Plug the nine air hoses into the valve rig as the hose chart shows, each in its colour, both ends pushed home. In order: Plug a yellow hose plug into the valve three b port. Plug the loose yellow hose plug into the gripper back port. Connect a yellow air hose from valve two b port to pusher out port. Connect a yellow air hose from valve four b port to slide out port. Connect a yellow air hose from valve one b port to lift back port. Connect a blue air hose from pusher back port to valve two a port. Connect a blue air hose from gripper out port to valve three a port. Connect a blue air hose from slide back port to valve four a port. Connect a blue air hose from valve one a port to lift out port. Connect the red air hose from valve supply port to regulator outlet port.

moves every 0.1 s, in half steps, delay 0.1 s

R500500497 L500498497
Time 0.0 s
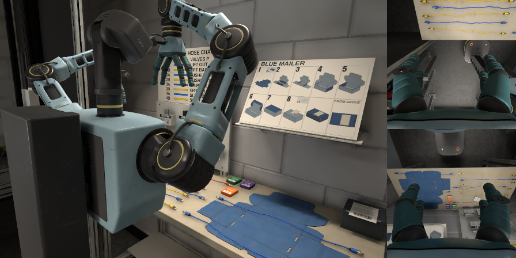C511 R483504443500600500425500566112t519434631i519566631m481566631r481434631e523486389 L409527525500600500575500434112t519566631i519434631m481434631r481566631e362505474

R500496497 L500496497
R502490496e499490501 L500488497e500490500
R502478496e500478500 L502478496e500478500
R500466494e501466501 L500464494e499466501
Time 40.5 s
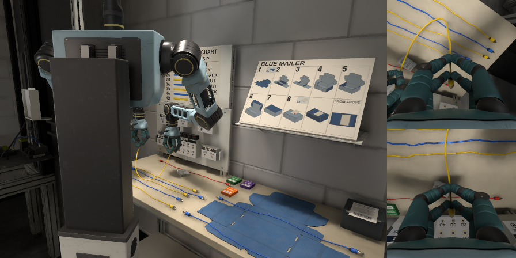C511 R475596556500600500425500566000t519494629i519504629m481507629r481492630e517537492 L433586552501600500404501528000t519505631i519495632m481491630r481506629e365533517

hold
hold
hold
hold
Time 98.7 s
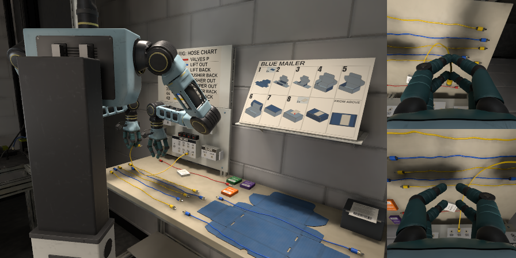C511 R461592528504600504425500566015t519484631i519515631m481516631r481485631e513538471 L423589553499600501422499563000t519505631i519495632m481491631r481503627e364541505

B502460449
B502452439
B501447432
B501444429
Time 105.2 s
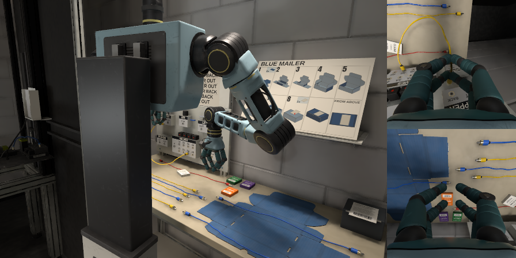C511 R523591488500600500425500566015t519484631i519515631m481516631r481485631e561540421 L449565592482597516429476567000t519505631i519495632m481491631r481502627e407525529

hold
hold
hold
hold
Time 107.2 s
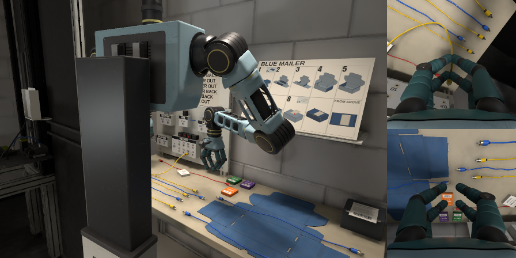C511 R523591488501600500425500566015t519484631i519515631m481516631r481485631e561540421 L433589578490599496403491523000t519505631i519495632m481491631r481502627e396533517

hold
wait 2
L500496497
hold
hold
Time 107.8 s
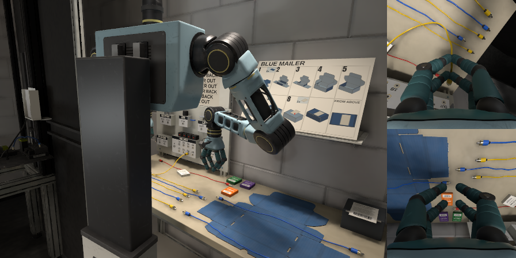C511 R523591488501600500425500566015t519484631i519515631m481516631r481485631e561540421 L433589578490599496403491523000t519505631i519495632m481491631r481502627e396533517

hold
hold
Le507506499
Le520516492
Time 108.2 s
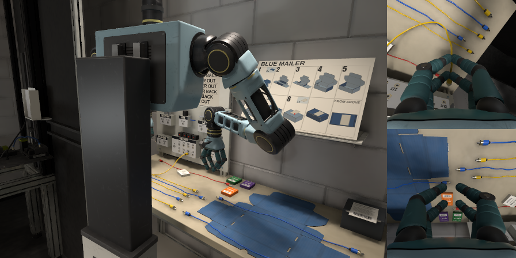C511 R523591488501600500425500566015t519484631i519515631m481516631r481485631e561540421 L433588578490599496403491523000t519505631i519495632m481491631r481502627e396533517

Le534530484
Le547536477
Le554538476
Lm500518490
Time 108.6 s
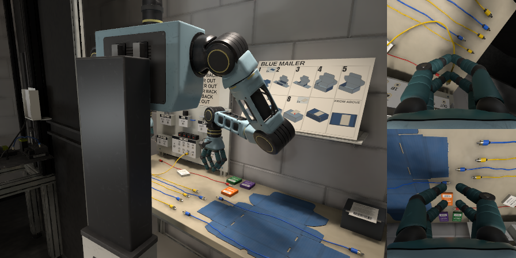C511 R523591488501600500425500566015t519484631i519515631m481516631r481485631e561540421 L433588578490599496403491523000t519505631i519495632m481494629r481502627e400537514

Le527516491
hold
Lt500484491i500525484m500519489
hold
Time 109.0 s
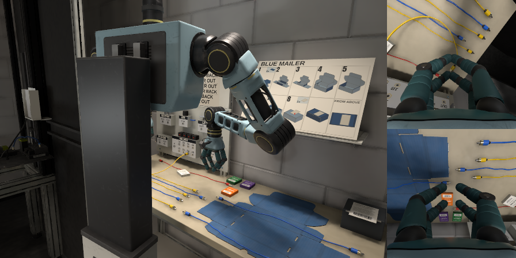C511 R523591488500600500425500566015t519484631i519515631m481516631r481485631e561540421 L433588578490599496403491523000t519505631i519495632m481492630r481502627e406541512

hold
hold
B501502498
B503511490
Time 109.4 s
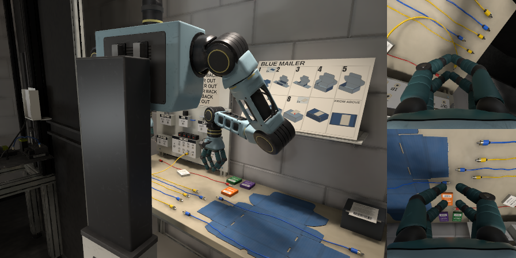C511 R523591488501600500425500566015t519484631i519515631m481516631r481485631e561540421 L433588578490599496403491523000t519505631i519495632m481492630r481502627e406541512

B508525477
B512537465
L491506508 B514542460
B513540463
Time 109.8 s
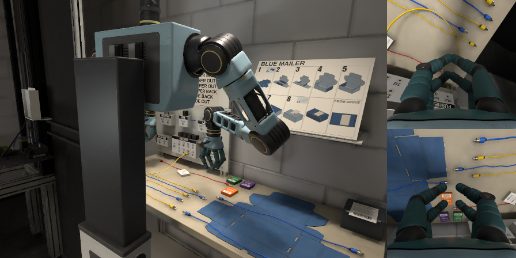C511 R522591490500600501429500570015t519484631i519515631m481516631r481485631e554540423 L437587586489599497405490529000t519505631i519495632m481492630r481502627e405541523

B510531472
B505516484
hold
hold
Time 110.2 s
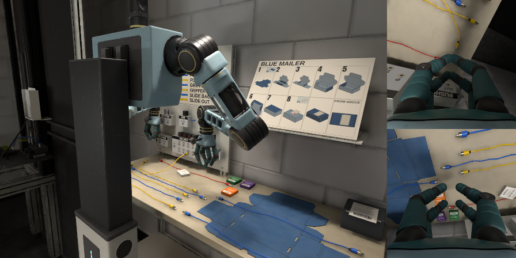C511 R516591499501600499435501576015t519484631i519515631m481516631r481485631e544540425 L440589601489599497407491537000t519505631i519495632m481492630r481502627e404541538

hold
hold
hold
hold
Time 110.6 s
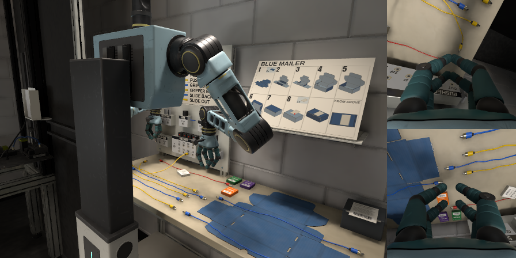C511 R518591495500600500435500576015t519484631i519515631m481516631r481485631e544540425 L442588598489599498408490537000t519505631i519495632m481492630r481502627e405541537

hold
hold
hold
hold
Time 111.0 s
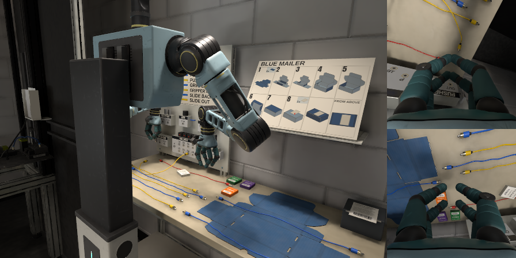C511 R517591497501600500435500576015t519484631i519515631m481516631r481485631e544540425 L441588600489599497407491537000t519505631i519495632m481492630r481502627e405541538

L479532487497480494500
L460566475493458490500
L446602466496446487500
L450620465499448487500
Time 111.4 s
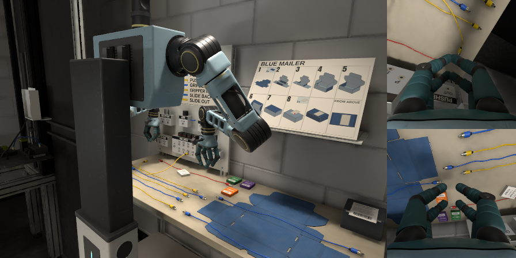C511 R517591497500600500435500576015t519484631i519515631m481516631r481485631e544540425 L439593598492600495404494527000t519505631i519495632m481492630r481502627e403543535

L464626474507466490500
L482618484511482495500
L495598491513494499500
L500574494511498500500
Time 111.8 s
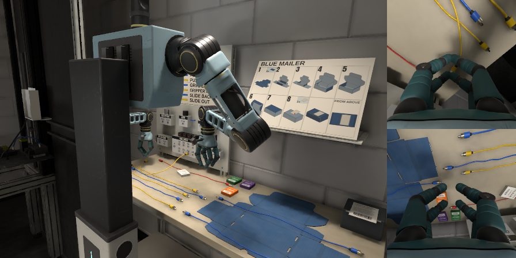C511 R517591496501600500435500576015t519484631i519515631m481516631r481485631e544540425 L432615593500600495400500503000t519505631i519495632m481492630r481502627e402546527

L500542497508500500500
L500518497
hold
hold
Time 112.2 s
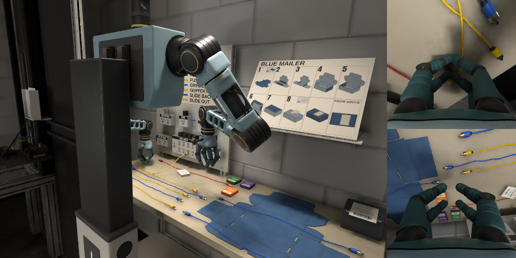C511 R517591497500600500435500576015t519484631i519515631m481516631r481485631e544540425 L432625593500600500400500502000t519505631i519495632m481492630r481502627e403547526

hold
hold
hold
hold
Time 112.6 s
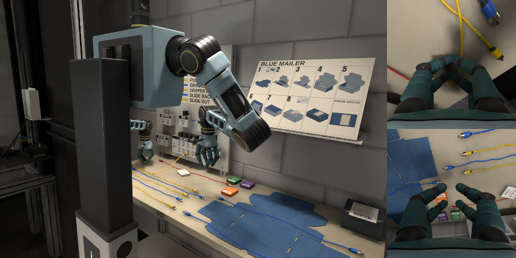C511 R517591497501600500435500576015t519484631i519515631m481516631r481485631e544540425 L432625593500600500400500502000t519505631i519495632m481492630r481502627e403547525

L500498500
hold
hold
hold
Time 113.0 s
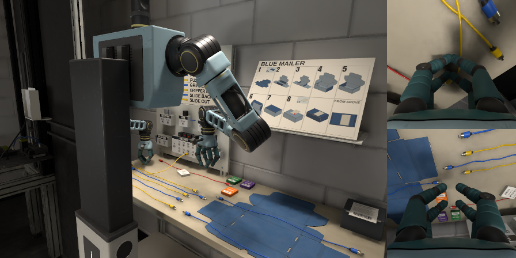C511 R517591497501600500435500576015t519484631i519515631m481516631r481485631e544540425 L432625593500600500400500502000t519505631i519495632m481492630r481502627e403547526

hold
L500492497499500499500t500486492i500522486m500517490r500488494
L500482497494500500500t500496496i500510493m500508495r500498499
L499464499487500501500t500507499i500495498m500497500r500509503
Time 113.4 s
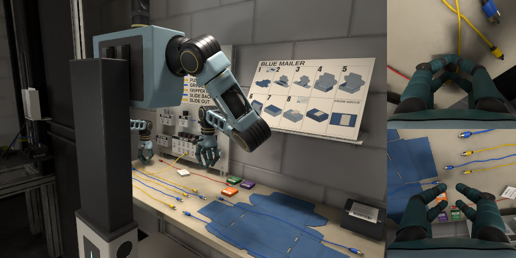C511 R517591497500600500435500576015t519484631i519515631m481516631r481485631e544540425 L432625593500600500400500502000t519505631i519495632m481492630r481502627e403547526

L499452501482500501500t500510501i500490500m500493501r500513504
L500460500t500509501m500493501
L500478500492500500500
Li500497500
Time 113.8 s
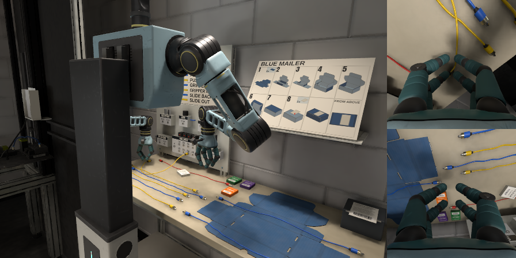C511 R517591497501600500435500576015t519484631i519515631m481516631r481485631e544540425 L432618593500600492400500502010t519514631i519487631m481487631r481512630e403546529

hold
hold
hold
hold
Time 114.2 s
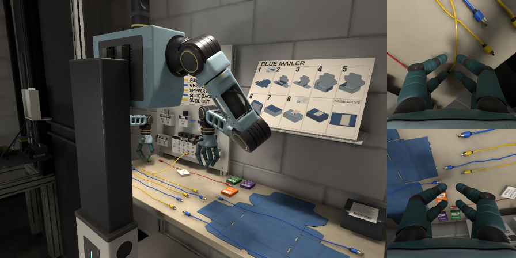C511 R517591497501600500435500576015t519484631i519515631m481516631r481485631e544540425 L432617593500600490400500502015t519516631i519485631m481485631r481515631e403546530

hold
hold
hold
hold
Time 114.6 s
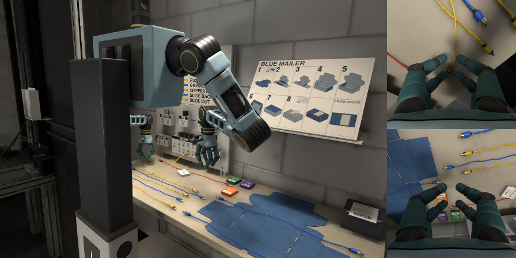C511 R517591497501600500435500576015t519484631i519515631m481516631r481485631e544540425 L432617593500600490400500502015t519516631i519484631m481485631r481515631e403546530

hold
hold
hold
hold
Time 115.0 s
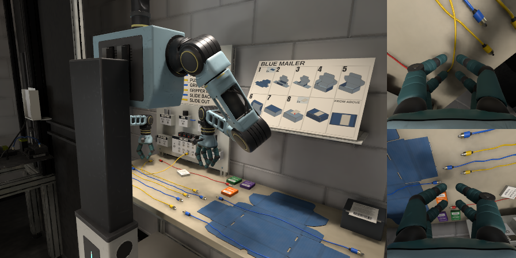C511 R517591497501600500435500576015t519484631i519515631m481516631r481485631e544540425 L432617593500600490400500502015t519516631i519484631m481485631r481515631e403546529

hold
hold
hold
hold
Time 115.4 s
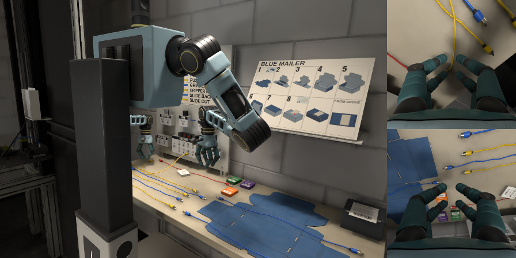C511 R517591497501600500435500576015t519484631i519515631m481516631r481485631e544540425 L432617593500600490400500502015t519516631i519484631m481485631r481515631e403546529

hold
hold
hold
hold
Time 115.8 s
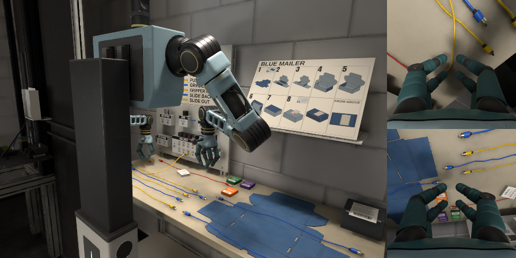C511 R517591497501600500435500576015t519484631i519515631m481516631r481485631e544540425 L432618593500600490400500502015t519516631i519484631m481485631r481515631e403546529

hold
hold
hold
hold
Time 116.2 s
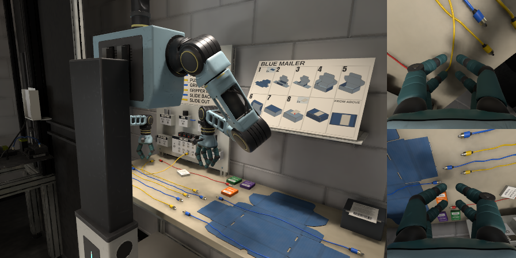C511 R517591497501600500435500576015t519484631i519515631m481516631r481485631e544540425 L432617593500600490400500502015t519516631i519484631m481485631r481515631e403546529

hold
hold
hold
hold
